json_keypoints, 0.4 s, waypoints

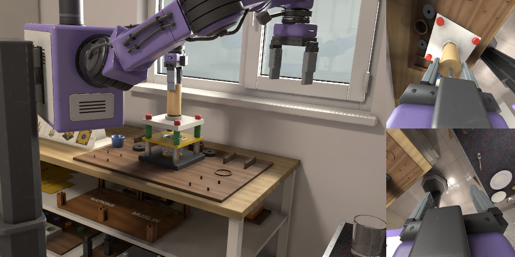R 451 -400 419, 0 0 -100, 0 -100 0, 94. L 495 216 309, 1 -1 -100, -79 -61 0, 53. Base. Camera -255 -1058 515, 54 81 -24, 84 -54 4
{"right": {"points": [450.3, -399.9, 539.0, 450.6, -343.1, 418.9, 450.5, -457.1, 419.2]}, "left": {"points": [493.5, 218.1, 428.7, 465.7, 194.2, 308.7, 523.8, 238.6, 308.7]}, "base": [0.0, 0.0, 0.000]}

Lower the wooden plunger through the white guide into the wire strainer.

{"right": {"points": [450.2, -399.7, 539.1, 450.5, -343.0, 419.0, 450.4, -457.0, 419.2]}, "left": {"points": [493.4, 218.6, 386.7, 469.6, 197.8, 266.7, 519.8, 236.2, 266.7]}}
